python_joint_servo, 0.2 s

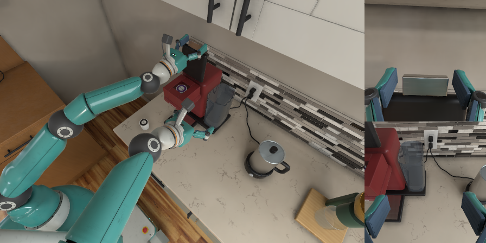R joints -20 16 95 113 -27 57, 642 -141 345, 86 4 -50, 5 -100 0, 96. L joints -21 58 37 56 -22 104, 842 50 440, 99 0 14, 0 -100 0, 77. Torso joints 581. Camera 386 -327 822, 38 39 -84, 69 -72 -2
right.servo_j([-0.347, 0.278, 1.666, 1.967, -0.470, 0.991])
right.gripper.move(0.096)
left.servo_j([-0.370, 1.015, 0.649, 0.971, -0.393, 1.813])
left.gripper.move(0.077)
torso.move(0.581)

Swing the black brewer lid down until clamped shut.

left.servo_j([-0.370, 1.014, 0.649, 0.975, -0.392, 1.809])
left.gripper.move(0.057)
